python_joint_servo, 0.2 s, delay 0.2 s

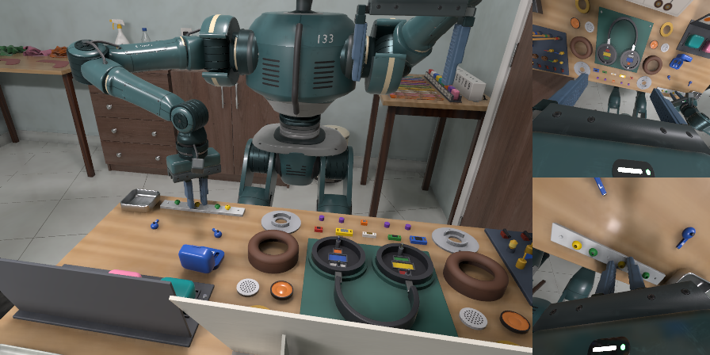R joints 90 56 -110 129 -102 75 -146, 336 -204 823, 0 -1 -100, 64 -77 1, 21. L joints 136 26 -118 72 -50 99 -141, 494 175 1168, 0 0 -100, 0 -100 0, 110. Torso joints 344. Base. Camera 1017 75 1268, -87 -15 -47, -17 99 1
right.servo_j([1.578, 0.975, -1.913, 2.246, -1.787, 1.317, -2.540])
right.gripper.move(0.021)
left.servo_j([2.374, 0.454, -2.060, 1.265, -0.879, 1.721, -2.459])
left.gripper.move(0.110)
torso.move(0.344)
base.move(0.000, 0.000, 0.000)

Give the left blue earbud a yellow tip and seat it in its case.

right.servo_j([1.575, 0.974, -1.915, 2.245, -1.791, 1.314, -2.540])
right.gripper.move(0.011)
